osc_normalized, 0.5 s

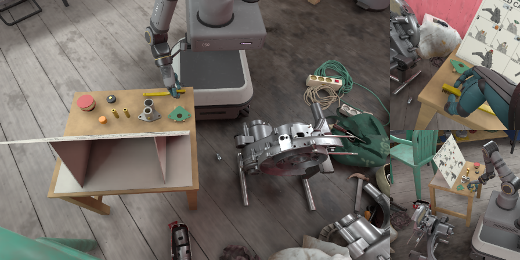R 347 -153 423, 9 35 -93, 99 -11 5, 10, tips 14 23 90, 15 54 91, 6 37 56. Base. Camera 881 -108 1099, -48 1 -88, 4 100 -1

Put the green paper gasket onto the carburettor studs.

[0.019, -0.001, 0.218, 0.000, 0.000, 0.000, 0.80, -0.001, 0.007, 0.002, 0.000, 0.000, 0.000, 0.000, -0.006, 0.033, 0.000, 0.000, 0.000]
